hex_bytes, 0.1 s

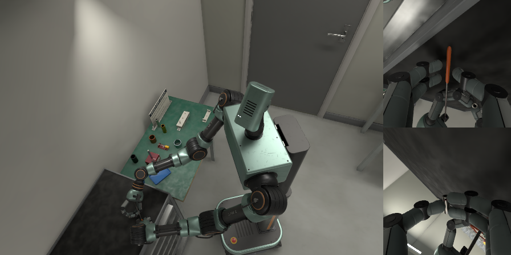R -487 1326 394, -34 48 -81, 70 71 13, 2, tips 0 -11 130, 12 8 131, -12 8 132. L -412 1347 365, -20 88 44, -90 0 -43, 15, tips 0 17 146, 12 -15 147, -12 -16 147. Base. Camera 1533, -10 81 57, 99 12 0

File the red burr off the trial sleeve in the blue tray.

800800800800800800FF38008008008008008008008008008007FF805800800800EBF8007BE803800835801800842801800800800
